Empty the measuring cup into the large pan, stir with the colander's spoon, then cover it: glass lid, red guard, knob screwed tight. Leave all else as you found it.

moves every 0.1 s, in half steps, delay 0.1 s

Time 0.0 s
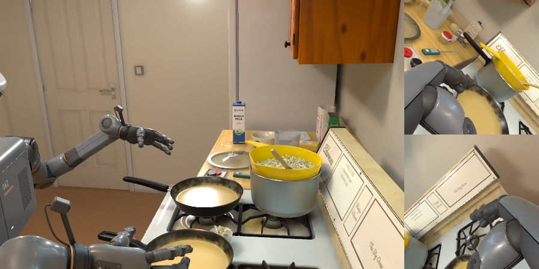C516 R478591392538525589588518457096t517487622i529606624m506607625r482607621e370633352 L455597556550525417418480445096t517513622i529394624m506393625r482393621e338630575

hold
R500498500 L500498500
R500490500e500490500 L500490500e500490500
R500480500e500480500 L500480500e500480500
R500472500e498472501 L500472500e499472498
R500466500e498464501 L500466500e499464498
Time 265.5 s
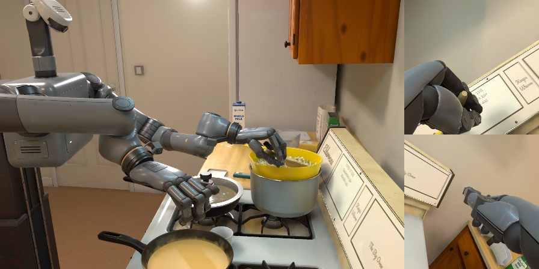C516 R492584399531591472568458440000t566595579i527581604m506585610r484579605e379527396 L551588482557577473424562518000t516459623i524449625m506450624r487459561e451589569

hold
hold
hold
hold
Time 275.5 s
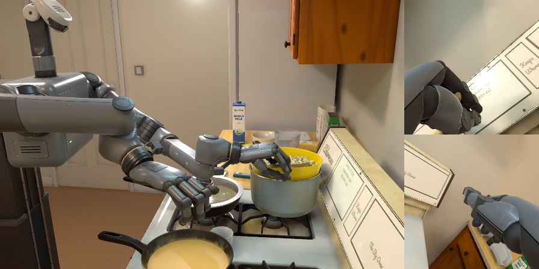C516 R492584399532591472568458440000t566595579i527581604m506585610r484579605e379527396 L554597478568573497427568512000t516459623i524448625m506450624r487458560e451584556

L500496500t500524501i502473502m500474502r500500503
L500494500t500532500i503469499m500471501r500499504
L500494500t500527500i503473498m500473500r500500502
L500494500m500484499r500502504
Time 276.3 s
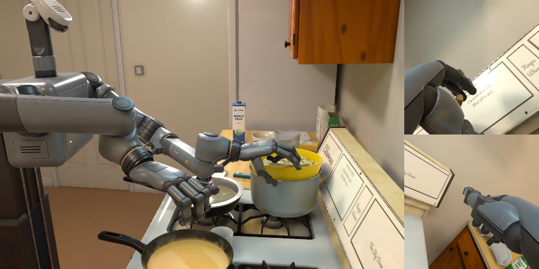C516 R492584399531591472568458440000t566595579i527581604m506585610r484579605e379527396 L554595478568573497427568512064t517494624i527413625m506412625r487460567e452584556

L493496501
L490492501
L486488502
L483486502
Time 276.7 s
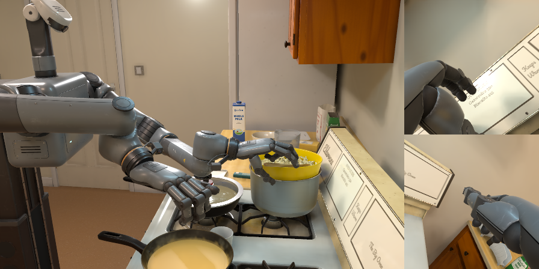C516 R492584399531591472568458440000t566595579i527581604m506585610r484579605e379527396 L552593478568573497427568512065t517494624i527413624m506412625r487460567e451585557

L486488502
L487488501
L484482500
L479474500
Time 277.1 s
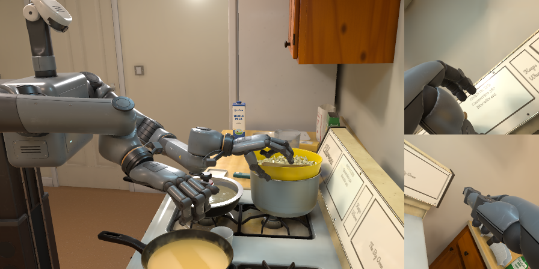C516 R492584399531591472568458440000t566595579i527581604m506585610r484579605e379527396 L549590479568573497427568512065t517494624i527413624m506412625r487460567e451586558

L470468502e502502511
L464462505e507498518
L459462511498498501500e504502520
L455466521500496503500e499510520
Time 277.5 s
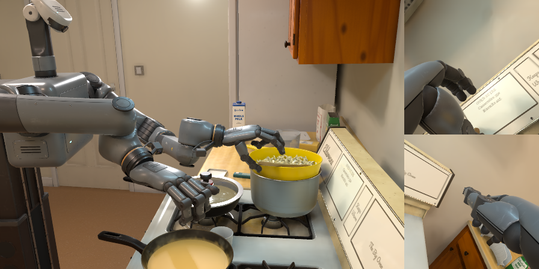C516 R492584399531591472568458440000t566595579i527581604m506585610r484579605e379527396 L542583479568573497427568512065t517494624i527413624m506412625r487460567e451587561

L448470535500492503500e491518523
L441472545500490503500
L436474558498488504500
L437478568497486505500
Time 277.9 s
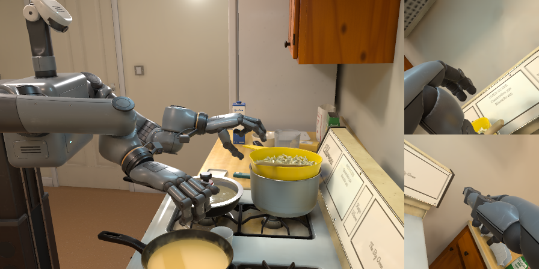C516 R492584399531591472568458440000t566595579i527581604m506585610r484579605e379527396 L530576488566575500425566507065t517494624i527413624m506412625r487460567e450590567

L443486581498484507500
L450492591498482507500e479526542
L456496602498480507500e475524551
L462500609498480507500e471526552
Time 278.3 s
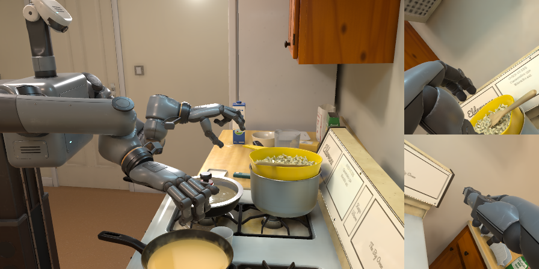C516 R492584399531591473568458440000t566595579i527581604m506585610r484579605e379527396 L517573506563578506422563496065t517494624i527413624m506412625r487460567e445597575

L465502615497480508500e468526554
L465504618497478508500e463522556
L465504618498478507500e459520554
L466504617498480507500e458518552
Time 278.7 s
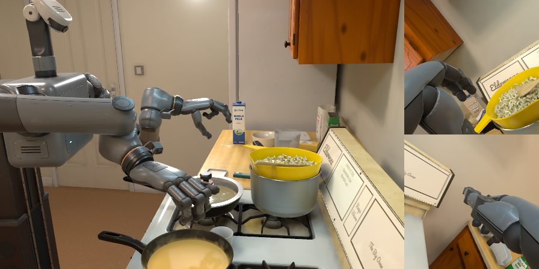C516 R492584399532591472568458440000t566595579i527581604m506585610r484579605e379527396 L509574532557581512420558483065t517494624i527413624m506412625r487460567e437602587

L465504615497480508500e457516551
L465504618497478508500e453512549
L466502617497478508500e446518536
L466502614498480507500e435534501
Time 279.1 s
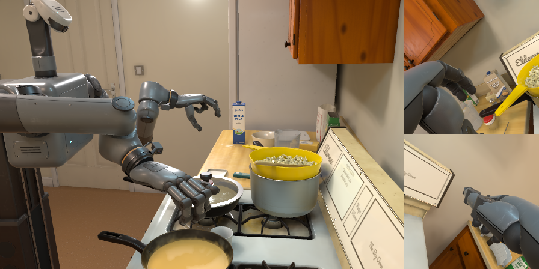C516 R492584399532591472568458440000t566595579i527581604m506585610r484579605e379527396 L501575558550585518421553469065t517494624i527413624m506412625r487460567e427606599

L467504603498480507500e434544467
L472504587498482507500e445538452
L483504563500488503500e464526455
L490504540501492502500e477518464
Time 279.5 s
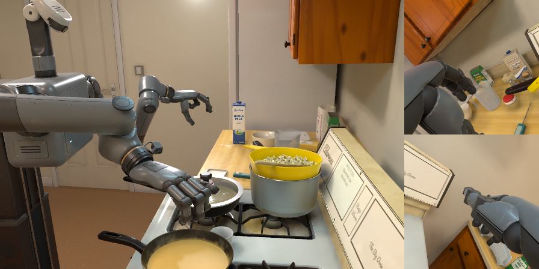C516 R492584399532591472568458440000t566595579i527581604m506585610r484579605e379527396 L495575579543588521423548458065t517494624i527413624m506412625r487460567e414614595

L496502522e490508479
Le498500491
L500500500500498500500
hold
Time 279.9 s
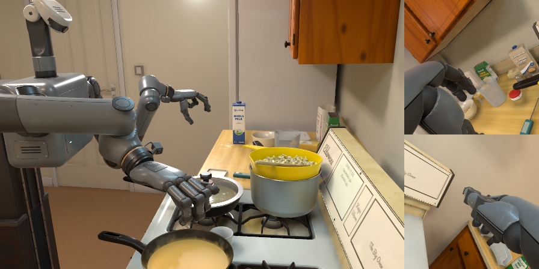C516 R492584399531591472568458440000t566595579i527581604m506585610r484579605e379527396 L494575583542588523424548457065t517494624i527413624m506412625r487460567e410617590

L500500500
hold
hold
hold
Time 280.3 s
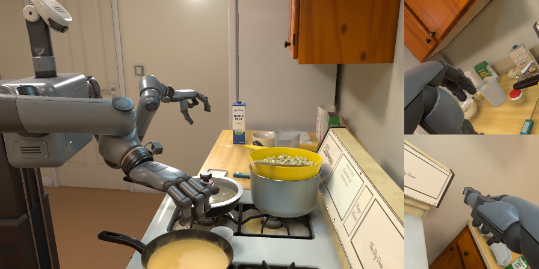C516 R492584399531591472568458440000t566595579i527581604m506585610r484579605e379527396 L494575582542588523424548456065t517494624i527413624m506412625r487460567e411617590

hold
hold
hold
hold
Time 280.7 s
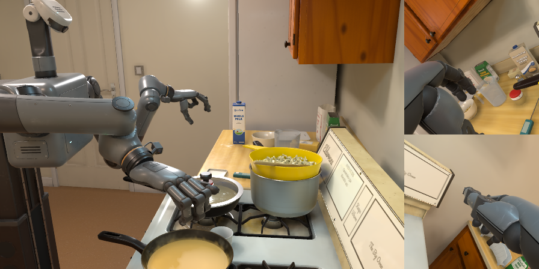C516 R492584399531591472568458440000t566595579i527581604m506585610r484579605e379527396 L494575583542588523424548456065t517494624i527413624m506412625r487460567e411617590

hold
hold
hold
hold
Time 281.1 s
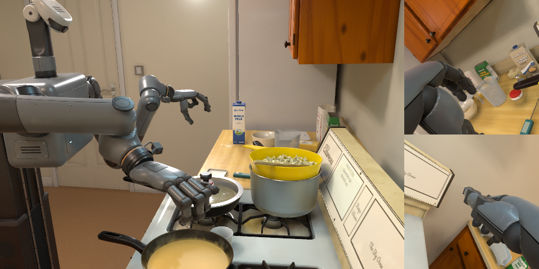C516 R492584399531591472568458440000t566595579i527581604m506585610r484579605e379527396 L494575583542588523424548456065t517494624i527413624m506412625r487460567e411617590

hold
hold
hold
hold
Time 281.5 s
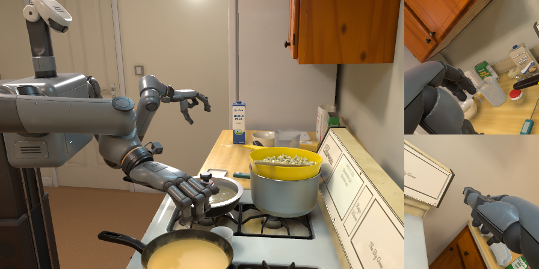C516 R492584399531591472568458440000t566595579i527581604m506585610r484579605e379527396 L494575583542588523424548456065t517494624i527413624m506412625r487460567e411617590

hold
hold
hold
hold
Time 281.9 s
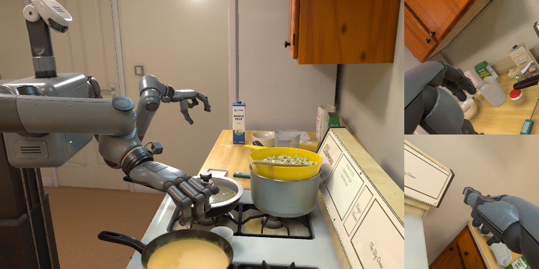C516 R492584399531591472568458440000t566595579i527581604m506585610r484579605e379527396 L494575583542588523424548456065t517494624i527413624m506412625r487460567e411617590

hold
hold
hold
hold
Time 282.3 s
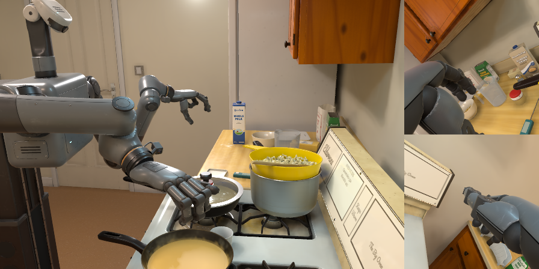C516 R492584399531591472568458440000t566595579i527581604m506585610r484579605e379527396 L494575583542588523424548456065t517494624i527413624m506412625r487460567e411617590

hold
hold
hold
hold
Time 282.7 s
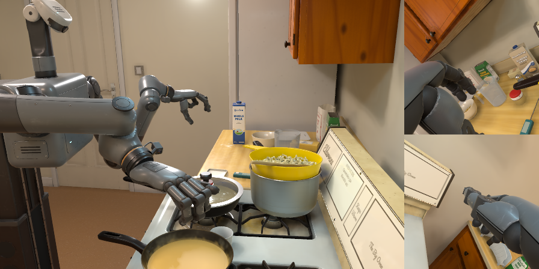C516 R492584399531591472568458440000t566595579i527581604m506585610r484579605e379527396 L494575583542588523424548456065t517494624i527413624m506412625r487460567e411617590

hold
hold
hold
hold
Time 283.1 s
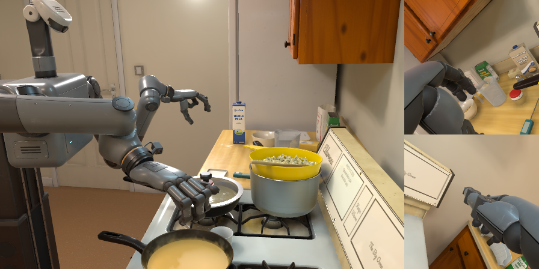C516 R492584399532591472568458440000t566595579i527581604m506585610r484579605e379527396 L494575583542588523424548456065t517494624i527413624m506412625r487460567e411617590

hold
hold
hold
hold
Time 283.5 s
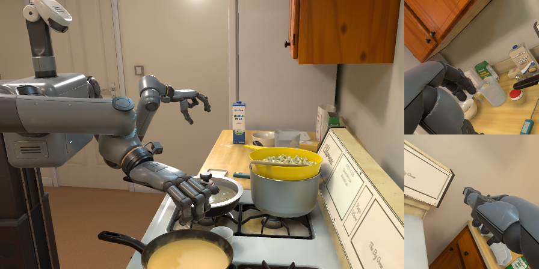C516 R492584399531591472568458440000t566595579i527581604m506585610r484579605e379527396 L494575583542588523424548456065t517494624i527413624m506412625r487460567e411617590

hold
hold
hold
hold
